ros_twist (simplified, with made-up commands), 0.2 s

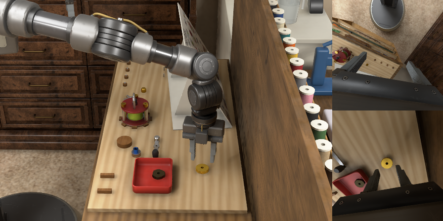R 613 -524 930, 0 0 -100, 91 -42 0, 44. L 307 77 1149, 0 0 -100, 0 100 0, 110. Base. Camera 243 -1721 1912, 18 82 -55, 98 -22 -1

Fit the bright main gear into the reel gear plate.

right_twist: {linear: {x: -0.003, y: -0.001, z: -0.096}, angular: {x: 0.00, y: 0.00, z: 0.00}}
right_gripper: {position: 0.044}
left_twist: {linear: {x: 0.000, y: 0.000, z: 0.000}, angular: {x: 0.00, y: 0.00, z: 0.00}}
left_gripper: {position: 0.110}
cmd_vel: {linear: {x: 0.000, y: 0.000}, angular: {z: 0.00}}
